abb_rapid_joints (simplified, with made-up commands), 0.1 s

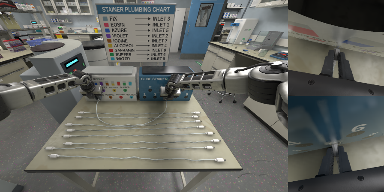R joints 95 21 -121 68 -101 45 -122, 649 -149 49, 50 1 -86, 1 -100 0, 12. L joints 84 39 -97 61 -100 57 -153, 644 303 51, 40 0 -92, 1 -100 0, 12. Torso joints 425. Base. Head 0 37. Camera 127 0 462, 80 0 -60, 0 -100 0
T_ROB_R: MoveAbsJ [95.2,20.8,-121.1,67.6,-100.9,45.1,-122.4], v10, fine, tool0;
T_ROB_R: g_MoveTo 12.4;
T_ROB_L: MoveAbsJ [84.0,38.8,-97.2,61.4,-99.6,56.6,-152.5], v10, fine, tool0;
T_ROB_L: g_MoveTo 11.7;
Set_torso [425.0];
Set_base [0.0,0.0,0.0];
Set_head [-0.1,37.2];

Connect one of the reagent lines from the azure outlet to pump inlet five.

T_ROB_R: MoveAbsJ [95.3,20.9,-121.1,67.9,-100.8,45.3,-122.3], v20, fine, tool0;
T_ROB_R: g_MoveTo 0.1;
T_ROB_L: MoveAbsJ [83.9,38.3,-97.0,60.1,-99.5,56.2,-153.3], v60, fine, tool0;
T_ROB_L: g_MoveTo 0.0;
Set_base [0.2,0.0,0.0];
Set_head [0.0,37.2];
